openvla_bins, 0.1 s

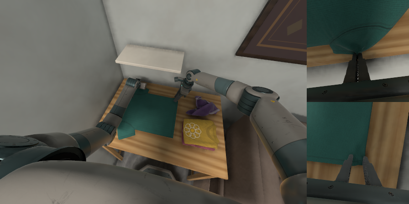R 176 -28 916, -25 51 82, 24 -79 56, 29. L -93 -143 1008, 17 -11 98, -97 -20 14, 3. Base. Head 14 54. Camera 762, 0 -58 -81

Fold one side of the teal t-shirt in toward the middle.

128 129 130 128 128 128 59 128 128 128 128 128 128 3 128 128 128 128 128
